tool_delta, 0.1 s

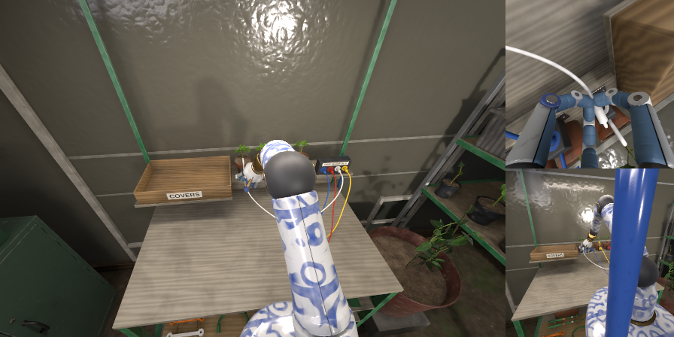R -30 598 672, -35 83 43, -55 -56 62, 0, tips 0 -2 133, 10 8 132, -8 4 132. Base. Camera 795, 0 62 79, 100 0 0

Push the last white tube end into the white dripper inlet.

R500505502500500500510t500517484i479485479m520490480 B500500500
